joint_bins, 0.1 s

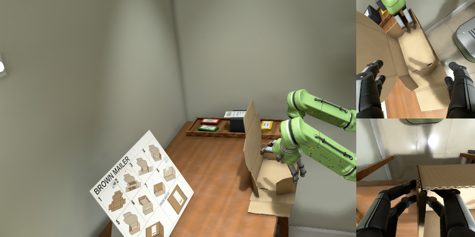R joints -12 -12 58 72 50 -138 -25, 513 -114 805, 17 0 -98, 1 100 0, 3, tips 19 -3 142, 18 16 142, -18 16 143, -18 -3 143. L joints 14 -9 57 80 109 -154 43, 511 141 911, 22 -59 -78, -79 37 -50, 126, tips 18 77 145, 18 -76 145, -18 -76 145, -18 75 145. Torso joints 613. Base. Camera 374 1415 1638, 34 -86 -38, -94 -32 -12

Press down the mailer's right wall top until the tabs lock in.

128 128 128 128 128 128 128 0 128 128 128 128 128 128 128 128 128 128 128 128 120 130 124 135 118 128 120 255 128 127 129 128 129 128 128 129 129 128 128 128 128 128 128 128
